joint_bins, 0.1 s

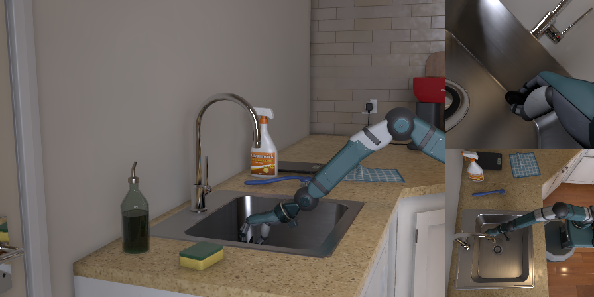R joints -7 51 86 -13 0, 782 110 787, 32 4 -95, 94 13 32, 6, tips 16 39 123, 21 59 125, 4 61 124. Torso joints 514. Camera 186 1733 1387, 38 -91 -16, -92 -39 -1

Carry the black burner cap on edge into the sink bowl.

128 130 127 127 128 0 128 128 128 128 128 128 128 128 128 128
